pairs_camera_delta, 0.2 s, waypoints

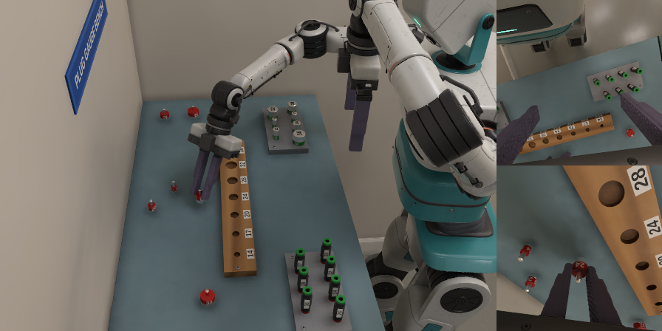R -122 68 1377, -28 92 28, 82 38 -43, 23. L 209 -84 1073, 1 76 65, -8 64 -76, 128. Base. Camera 991, 0 -76 -65

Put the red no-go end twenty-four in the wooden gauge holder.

R: position x=+42 y=-15 z=-3 rotation rx=-0.1 ry=+0.2 rz=-0.5 grip=-11 | L: position x=+0 y=+0 z=+0 rotation rx=+0.0 ry=+0.0 rz=+0.0
